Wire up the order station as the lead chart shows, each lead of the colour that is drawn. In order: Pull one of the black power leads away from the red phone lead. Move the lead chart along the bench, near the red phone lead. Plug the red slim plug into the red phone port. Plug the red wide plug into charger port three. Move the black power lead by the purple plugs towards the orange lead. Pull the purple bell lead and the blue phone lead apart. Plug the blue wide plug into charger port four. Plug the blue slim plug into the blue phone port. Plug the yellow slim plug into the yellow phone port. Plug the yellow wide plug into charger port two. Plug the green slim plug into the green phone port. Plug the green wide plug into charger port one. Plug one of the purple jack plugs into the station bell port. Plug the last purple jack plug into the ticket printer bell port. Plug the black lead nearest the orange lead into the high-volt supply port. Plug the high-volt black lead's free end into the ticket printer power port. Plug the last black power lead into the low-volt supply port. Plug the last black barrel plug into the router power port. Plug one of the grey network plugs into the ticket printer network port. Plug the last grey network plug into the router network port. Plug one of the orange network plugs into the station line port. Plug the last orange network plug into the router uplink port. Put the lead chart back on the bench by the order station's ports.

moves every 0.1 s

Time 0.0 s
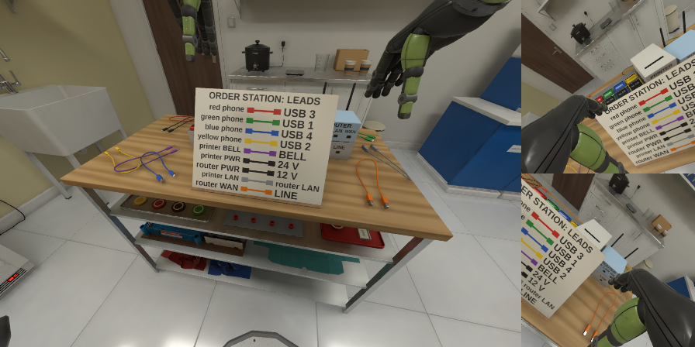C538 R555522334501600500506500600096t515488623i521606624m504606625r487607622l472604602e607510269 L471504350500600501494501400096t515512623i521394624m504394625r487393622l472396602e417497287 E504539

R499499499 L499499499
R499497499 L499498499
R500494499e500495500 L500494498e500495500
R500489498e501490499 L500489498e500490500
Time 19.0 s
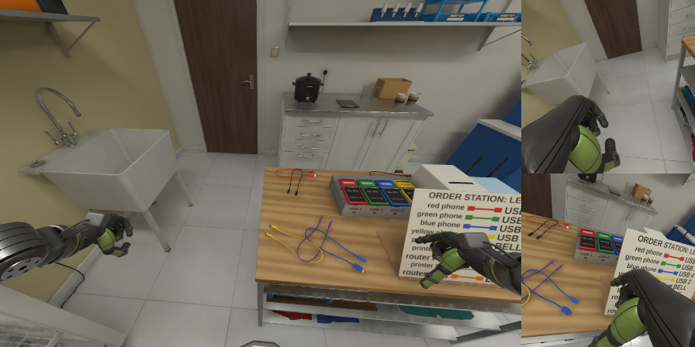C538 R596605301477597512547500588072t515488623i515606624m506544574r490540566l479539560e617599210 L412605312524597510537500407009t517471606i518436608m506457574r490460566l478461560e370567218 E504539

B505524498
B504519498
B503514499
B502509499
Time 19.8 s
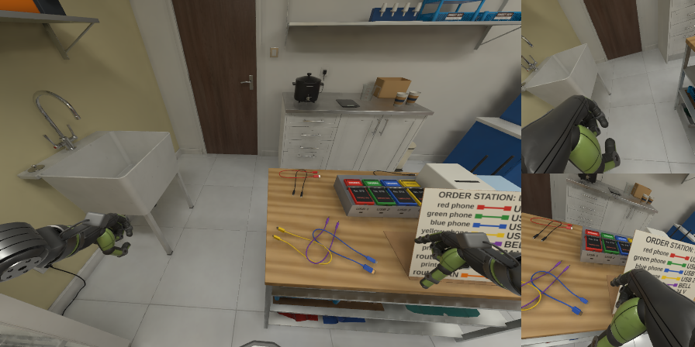C538 R596606301477596512547500588072t515488623i515606624m506544574r490540566l479539560e615599212 L411605312524597510537501407009t517471606i518436608m506457574r490460566l478461560e367567218 E504539

B500514477
B500518470
B500521463
B501525457
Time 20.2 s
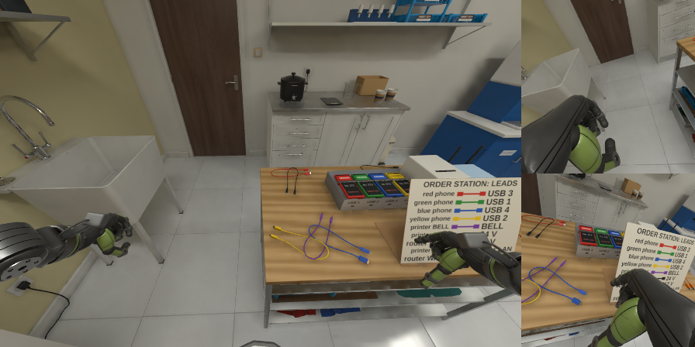C538 R596605301477597513547500588072t515488623i515606624m506544574r490540566l479539560e617599213 L411605312524597510537500407009t517471606i518436608m506457574r490460566l478461560e370567217 E504539

B502528452
B502532446
B502535441
B502537436
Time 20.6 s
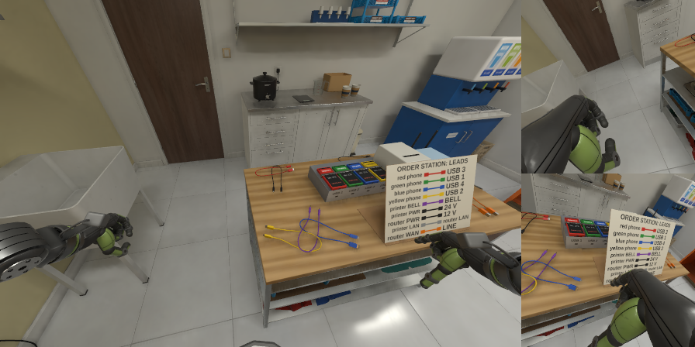C538 R596605301477597513547500588072t515488623i515606624m506544574r490540566l479539560e617599214 L411605312524597510537500407009t517471606i518436608m506457574r490460566l478461560e370567216 E504539

B502540431
B503543427
B503544424
B503545422
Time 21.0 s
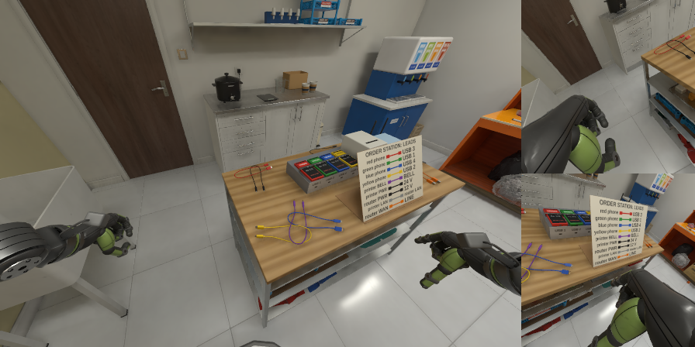C538 R596605301477597513547500588072t515488623i515606624m506544574r490540566l479539560e618599215 L411605312524597510537500407009t517471606i518436608m506457574r490460566l478461560e371567215 E504539

B503547419
B504548417
B504549416
B504549416
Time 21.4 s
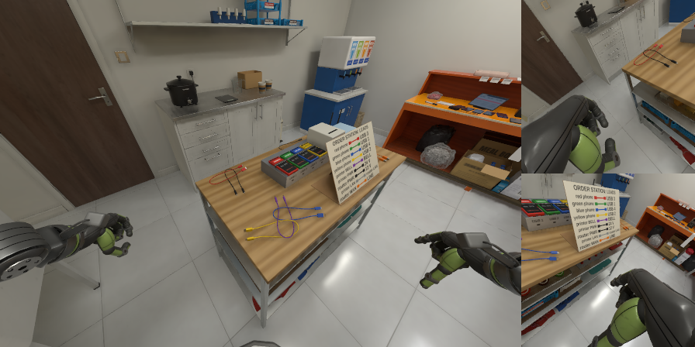C538 R596605301477597513547500588072t515488623i515606624m506544574r490540566l479539560e618599215 L411605312524597510537500407009t517471606i518436608m506457574r490460566l478461560e371567215 E504539

B504549416
B504548418
B503547419
B503546420
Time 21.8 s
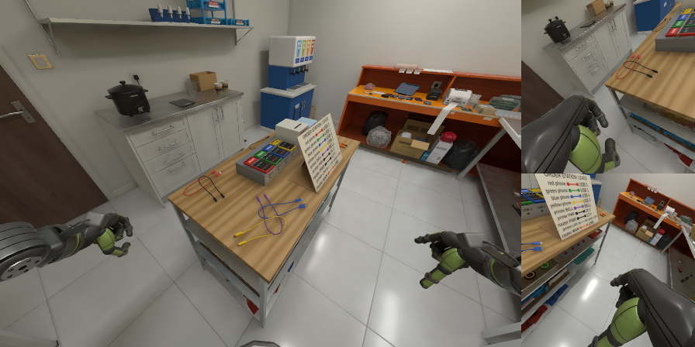C538 R596605301477597513547500588072t515488623i515606624m506544574r490540566l479539560e618599215 L411605312524597510537500407009t517471606i518436608m506457574r490460566l478461560e371567215 E504539

B503545422
B503544426
B503541430
B503539433
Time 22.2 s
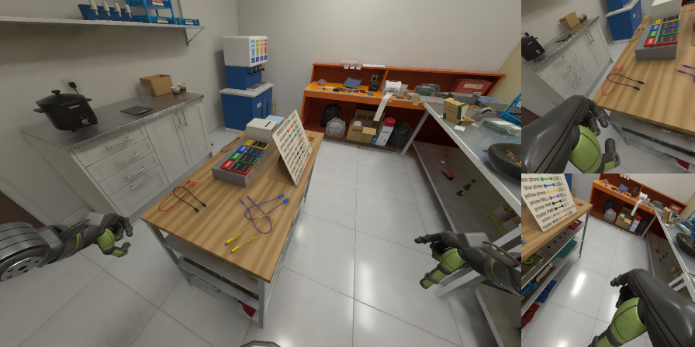C538 R596605301477597513547500588072t515488623i515606624m506544574r490540566l479539560e618599214 L411605312524597510537500407009t517471606i518436608m506457574r490460566l478461560e371567216 E504539

B502536438
B502533444
B501530449
B501527454
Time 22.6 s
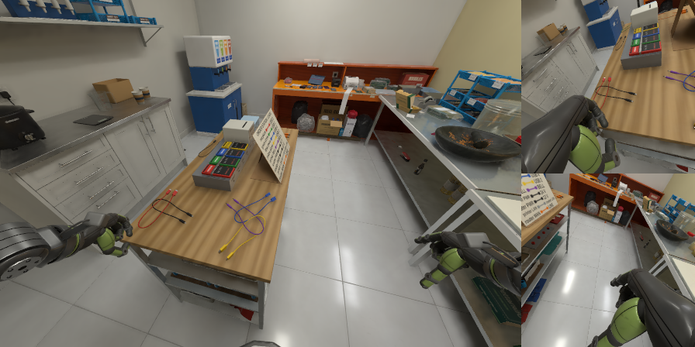C538 R596605301477597513547500588072t515488623i515606624m506544574r490540566l479539560e617599213 L411605312524597510537500407009t517471606i518436608m506457574r490460566l478461560e370567216 E504539

B501523460
B501519467
B500515474
B500511481
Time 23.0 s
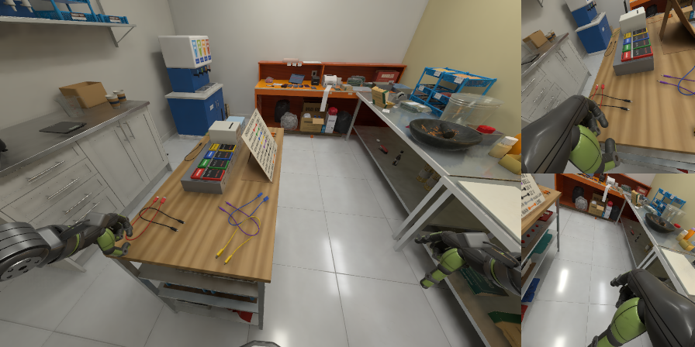C538 R596605301477597513547500588072t515488623i515606624m506544574r490540566l479539560e616599211 L411605312524597510537500407009t517471606i518436608m506457574r490460566l478461560e369567218 E504539

B500507487
B500504494
B501506506
B504514522
